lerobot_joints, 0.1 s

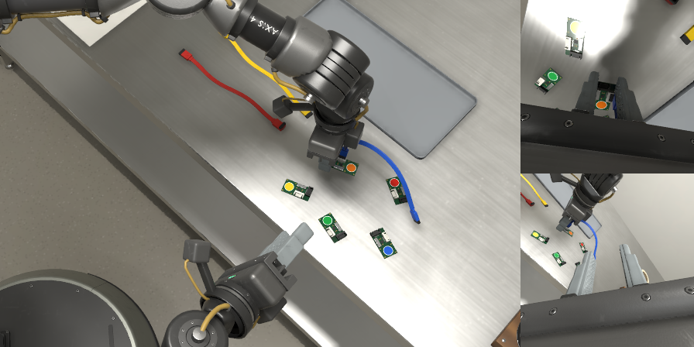R joints 73 44 -85 129 -13 -43 -156, 550 -56 1071, 68 67 -30, 51 -15 85, 34. L joints 90 5 -124 49 -61 24 108, 658 159 852, -1 -5 -100, 53 85 -4, 24. Torso joints 747. Camera 452 -386 1980, 7 43 -90, 99 -15 0
{"right_j1.pos": 72.7, "right_j2.pos": 43.7, "right_j3.pos": -85.3, "right_j4.pos": 128.9, "right_j5.pos": -12.8, "right_j6.pos": -42.5, "right_j7.pos": -156.2, "right_grip.pos": 31, "left_j1.pos": 90.5, "left_j2.pos": 4.6, "left_j3.pos": -124.0, "left_j4.pos": 49.0, "left_j5.pos": -61.3, "left_j6.pos": 23.8, "left_j7.pos": 108.4, "left_grip.pos": 22, "t1.pos": 746.7}

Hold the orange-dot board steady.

{"right_j1.pos": 72.7, "right_j2.pos": 43.6, "right_j3.pos": -85.3, "right_j4.pos": 128.9, "right_j5.pos": -12.8, "right_j6.pos": -42.6, "right_j7.pos": -156.2, "right_grip.pos": 31, "left_j1.pos": 88.7, "left_j2.pos": 4.5, "left_j3.pos": -124.1, "left_j4.pos": 48.3, "left_j5.pos": -59.9, "left_j6.pos": 22.2, "left_j7.pos": 108.3, "left_grip.pos": 17, "t1.pos": 746.6}
